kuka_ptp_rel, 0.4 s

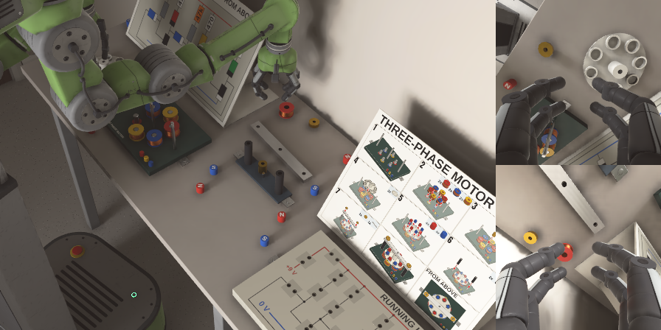R joints 16 6 64 33 140 124 -3, 566 -322 902, 5 5 -100, -56 83 2, 34, tips 18 -24 146, 18 25 146, -18 25 146, -18 -25 147. L joints -12 -29 50 97 107 163 -34, 375 134 890, 0 0 -100, 89 46 0, 32, tips 19 24 146, 18 -24 146, -18 -25 146, -18 25 147. Torso joints 736. Base. Camera -427 -1011 2005, 52 40 -75, 62 -79 0

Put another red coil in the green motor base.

R: PTP_REL {A1 -0.99, A2 16.58, A3 -21.41, A4 -5.72, A5 8.27, A6 -15.63, A7 8.70}
R: GRIP(33.1)
L: PTP_REL {A1 -0.02, A2 -0.13, A3 -0.16, A4 0.31, A5 0.08, A6 -0.09, A7 0.10}
L: GRIP(32.7)
